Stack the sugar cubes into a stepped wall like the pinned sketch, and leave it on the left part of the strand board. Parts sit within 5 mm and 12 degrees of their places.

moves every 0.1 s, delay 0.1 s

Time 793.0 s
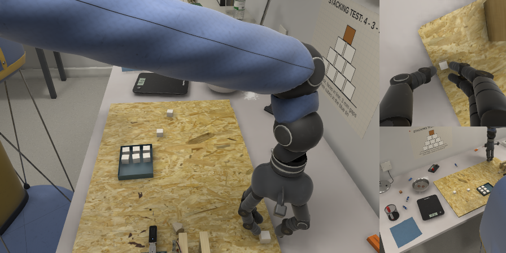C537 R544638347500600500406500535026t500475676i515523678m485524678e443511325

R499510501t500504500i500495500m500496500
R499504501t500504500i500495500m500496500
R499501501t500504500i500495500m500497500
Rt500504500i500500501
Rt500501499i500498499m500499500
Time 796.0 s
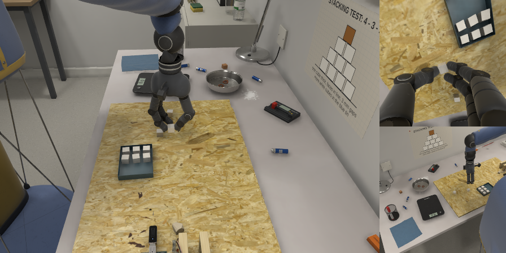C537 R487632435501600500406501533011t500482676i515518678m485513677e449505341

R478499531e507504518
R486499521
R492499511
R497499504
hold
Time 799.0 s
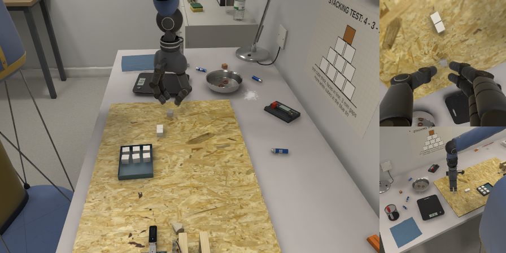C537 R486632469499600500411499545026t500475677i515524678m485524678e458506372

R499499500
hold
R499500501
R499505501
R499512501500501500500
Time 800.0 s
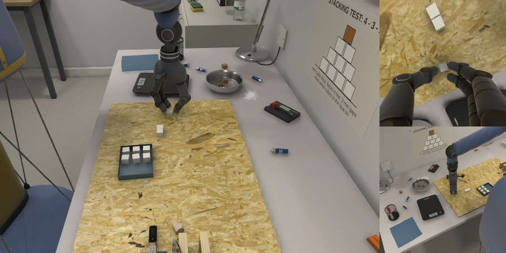C537 R486641469500600500411500546019t500479677i515521678m485520678e459512373

R499502501t500504500i500495500m500496500
Rt500500499i500501500m500496500
Rt500503499i500498499m500499500
Rt500506498i500496498m500498499
Ri500495498
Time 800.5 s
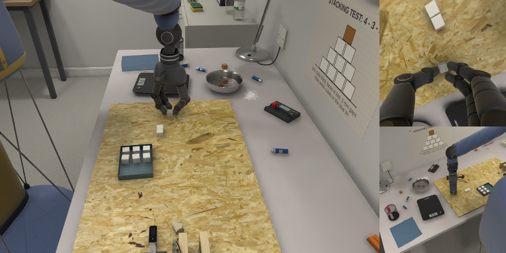C537 R486642469500600500411500546013t500482676i515519678m485516678e459514373

R499498501i500494498m500498499
R499491501
R499483499
R495478491500497500500
R490477481500494500500
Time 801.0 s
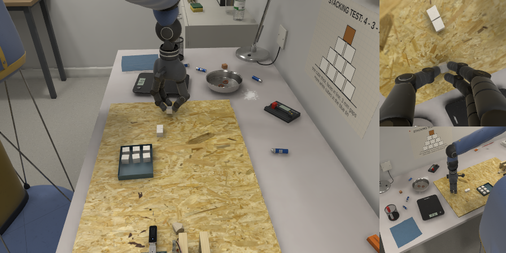C537 R485638468500600500411500545011t500483676i515519678m485514677e459511372

R486484472500492500500
R485492468500491500500e492488470
R487497474500492500500
R491498484499495501500
R495499492499498501500
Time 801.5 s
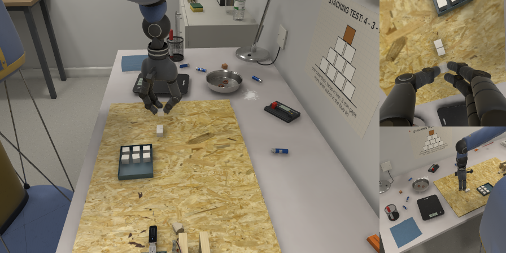C537 R478632454501600501405500532011t500483676i515519678m485514677e455504358

hold
hold
hold
R499508503500499500500
R499517505
R499520503500499500500
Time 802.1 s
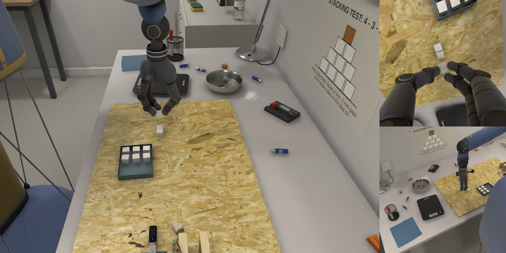C537 R478633453500600500405500531011t500483676i515519678m485514677e455504357

R499518500
R499513499
R499508500t500503499i500495499
R499504501t500501500i500498500
Rt500499500i500501500m500501500
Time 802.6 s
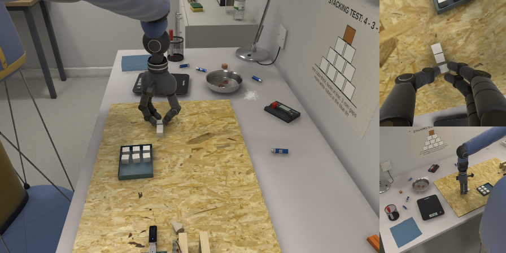C537 R478642453500600500405500530011t500483676i515519678m485514677e456511357

R499501501t500498500i500502500m500503500
Rt500497500i500504500m500504500
Rt500496500i500504500m500505500
Rt500494500i500504500m500506501
Ri500501500m500505501
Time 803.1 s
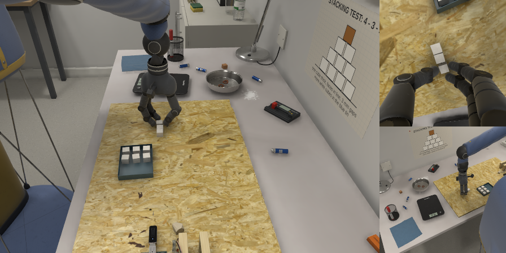C537 R478643453500600500405500530018t500480676i515523678m485518677e456511357

R500497501m500504501
R500489501
R499481499500503500500
R499478491499513500500e495487488
R499479482499523500500e493491480
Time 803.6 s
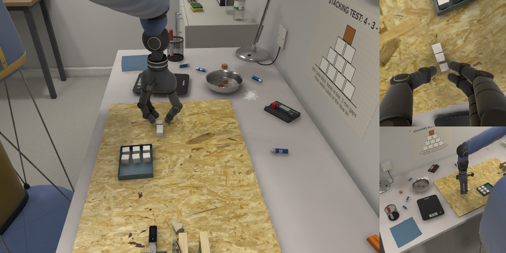C537 R478639453500600501405500531026t500475676i515524678m485523678e455509356

R499485474500527500500e491499471
R499491470500529500500e490503467
R499496469500529501500
R499498468499528501500
R499499467499528500500e488494473
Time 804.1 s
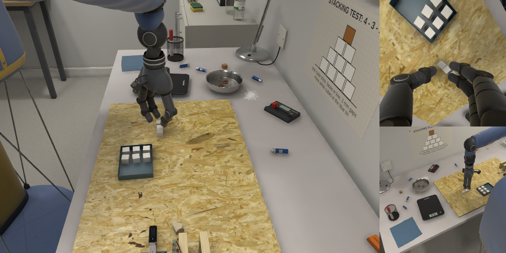C537 R477632438500600501432500573026t500475676i515524678m485523678e450507341

R498499468499528500500e487484476
R498498469499528500500e487493474
R498499468500529501500e486504471
R499499468500528501500
R498499468499527500500
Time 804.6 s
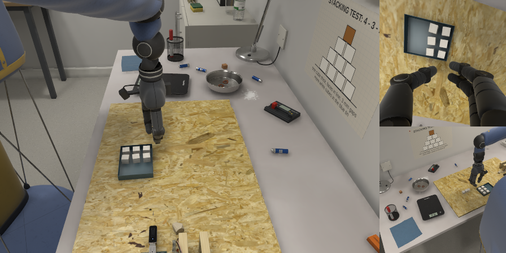C537 R476632420500600500480500598026t500475676i515524678m485523678e443504326

R498499474499523500500
R499499481499517500500
R499499490499510500500
hold
R500499501500500500500
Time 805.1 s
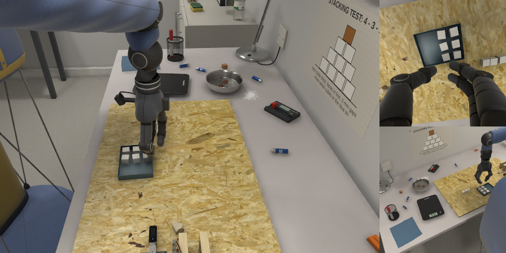C537 R476632407500600500517500598026t500475676i515524678m485523678e436507315

hold
R498500501
R492504502500501500500
R486509503
R488512503500501500500
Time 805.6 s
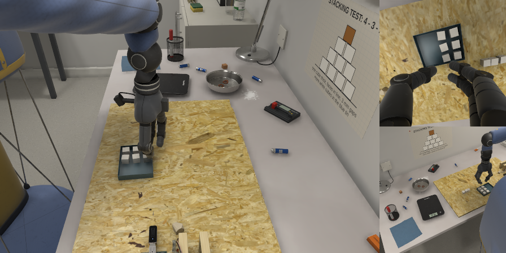C537 R475633407500600500518500598026t500475676i515524678m485523678e436508315

R494512502e502509502
R497510501e501504501
R499506501e500504499
R499501499e499505498
R500499497
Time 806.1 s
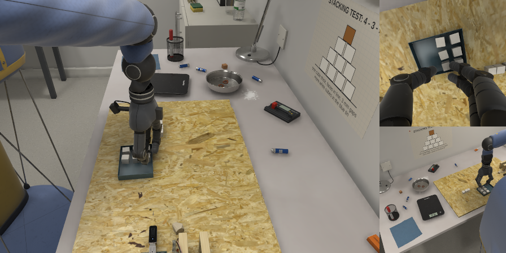C537 R472639408500600500519500598026t500475676i515524678m485523678e437511315

R501499494
R501499491
R501499490
R501499491
R502499491
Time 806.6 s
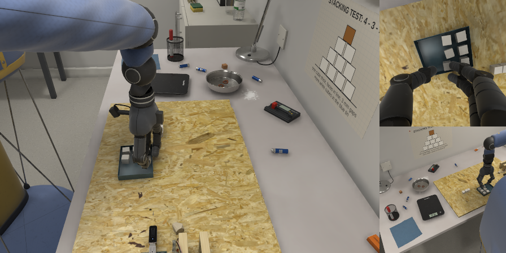C537 R472639404500600501519499598026t500475676i515524678m485523678e435512312

R502498491
R501496494
R500492499
R499487507
R499484512
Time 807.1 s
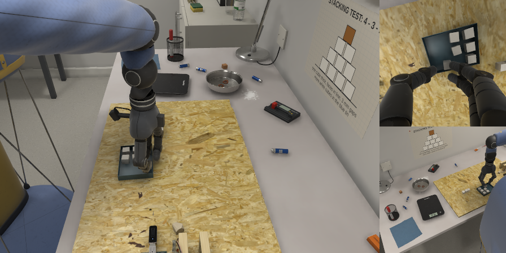C537 R473638400500600501519499598026t500475676i515524678m485523678e433511309

R500489509
hold
hold
hold
R499507501500501500500e501504501
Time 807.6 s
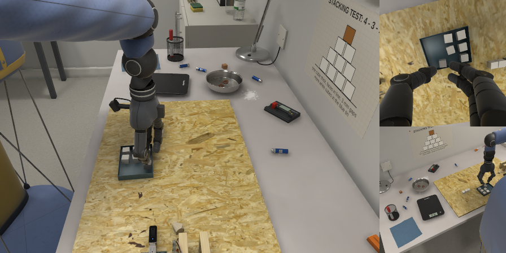C537 R473634403500600500519500598026t500475676i515524678m485523678e433509311

R499516500499502500500t500504500i500495500m500496500
R499518500t500505500
R499515500i500495500m500495500
R498509501t500505500i500495500m500495500
R499502501t500505500i500495500m500496500
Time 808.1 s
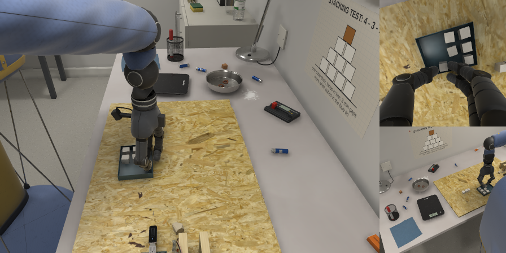C537 R473641402499600500521500598018t500479676i515519678m485519678e435513312

Rt500501499i500498499m500500499
Rt500503498i500496498m500499499
Rt500504498i500495498m500498499
Rt500505498
R499497501
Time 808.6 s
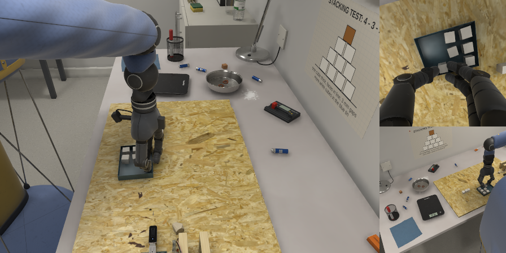C537 R473642402500600500521500598013t500481676i515518678m485516677e435514312

R499488501t500504499i500494498m500498500
R499479503500498500500
R500477514500488500500e503485507
R501480527500477500500e511484520
R503487536500471500500e516488528
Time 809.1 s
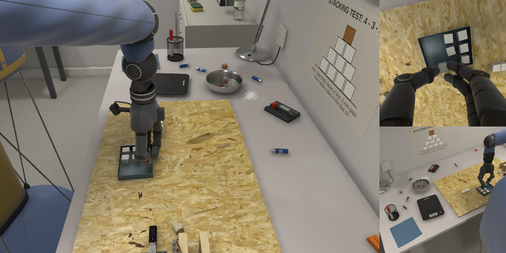C537 R473635405500600500513500599011t500482676i515518678m485514677e435509313

R503493540500470500500e518491533
R502497542500469500500e519494536
R501498542501469500500e517495535
R501498541501470500500
R501498541501469500500
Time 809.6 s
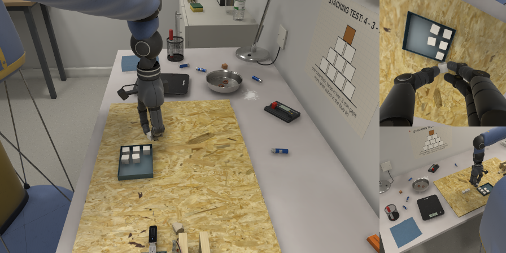C537 R475632425500600500457500590011t500482676i515518678m485514677e445503332

R502499541500469500500
R502499541500469499500e513494539
R501499541501470499500e511494539
R501499540501471500500e509494536
R501499533500475500500
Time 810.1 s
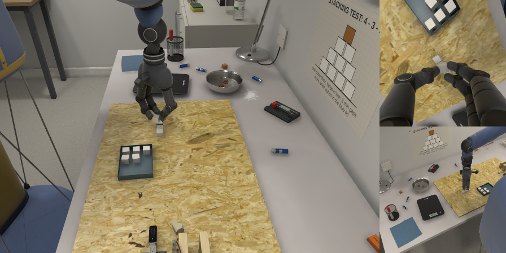C537 R476632448500600500414500551011t500482676i515518678m485514677e453500353

R501498524500482500500
R500498514501490500500
hold
hold
hold
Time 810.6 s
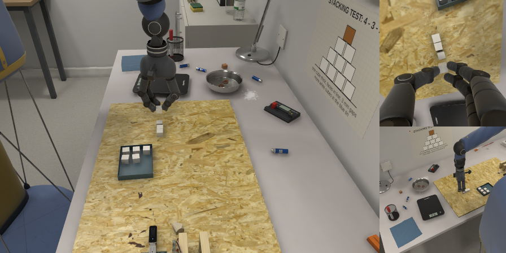C537 R477632459499600500403499524011t500482676i515518678m485514677e455498364

R499508503500500499500
R499517504500499499500
R499520502
R499518500
R499514499
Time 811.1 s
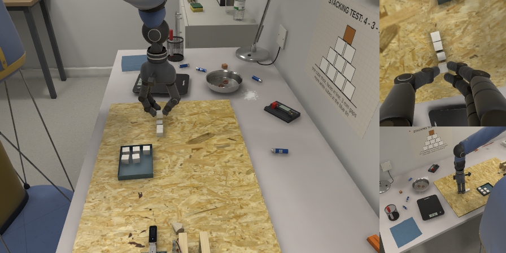C537 R477638459500600500403500524011t500482676i515518678m485514677e456502365

R499508500t500503499i500495498
R499504501t500501500i500498500
Rt500499500i500501500m500501500
Rt500498500i500502500m500503500
Rt500497500i500504500m500504500
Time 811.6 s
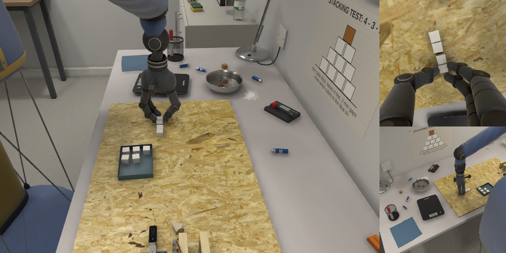C537 R477643459500600501403500524012t500481676i515518679m485514677e457506365

Rt500496500i500505500m500505500
Rt500496500m500507501
Rt500497500
R499498501t500498500m500504501
R499490501
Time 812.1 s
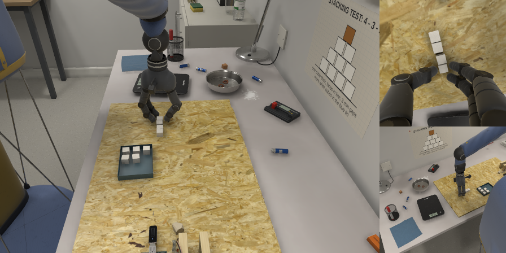C537 R477643459500600501403500524024t500476676i515524679m485521678e457506365

R499481499499502500500
R495475487499510500500m500501500e494485484
R490476473500518500500e490487468
R488483462500521500500e488494458
R486492457500522501500e487501455
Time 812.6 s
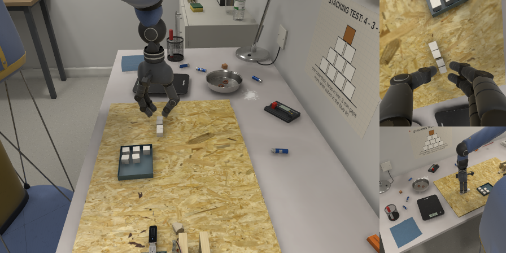C537 R475633453501600500407501538026t500475676i515524679m485523678e454500358

R485497456500522501500e486505456
R484499456499522501500e484504455
R484500456499523501500e482504456
R484499456499523500500
R485499458499521500500
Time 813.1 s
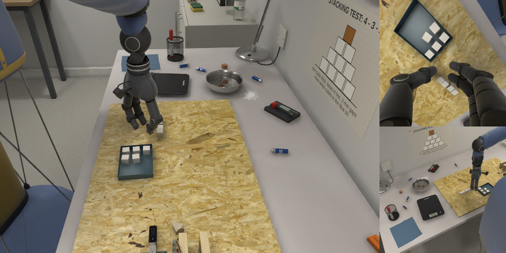C537 R466632428500600501432500573026t500475676i515524679m485523678e445500333

R486499460499520501500
R489499469499516501500e483502471
R492499480500511500500e487500481
R496499491e493502490
R499499498499501500500
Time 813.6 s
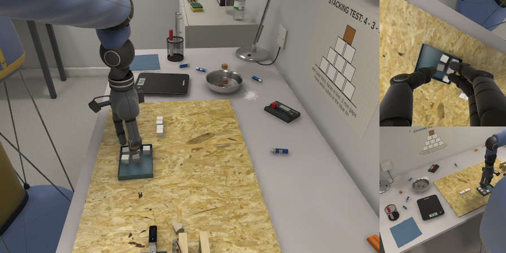C537 R460632409500600501459500591026t500475676i515524679m485523678e435501314

hold
hold
R489504496
R481510492
R484513494
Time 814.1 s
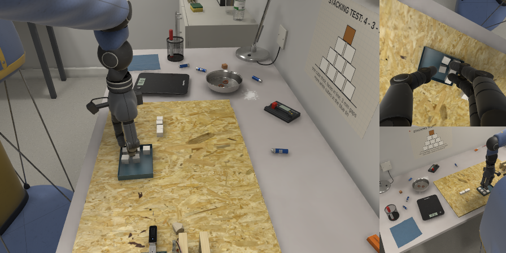C537 R458633407500600500460500592026t500475676i515524679m485523678e434502313

R492513498
R497510500
R499505501
R499501499
R499500497
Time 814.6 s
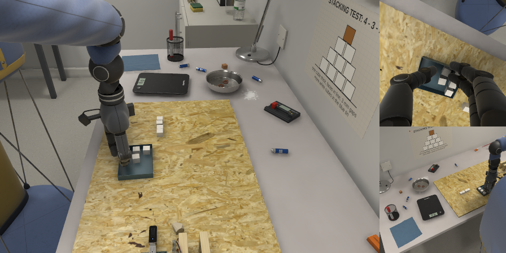C537 R454639405500600500460500592026t500475676i515524679m485523678e433507311

R499499494
R499499492
R500499491
R500499491e493498491
R500499491
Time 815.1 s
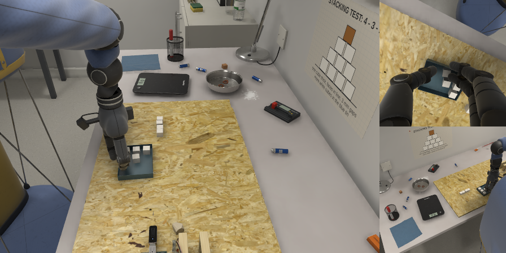C537 R454639401500600500460500592026t500475676i515524679m485524678e431507307

R499498492
R499496495
R500492500
R499487507
R499484511
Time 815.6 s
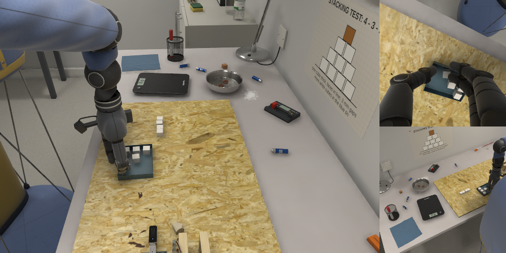C537 R454638398500600500460500592026t500475676i515524679m485524678e428506305

R499489509
hold
R499499501
hold
R500499501500499502500
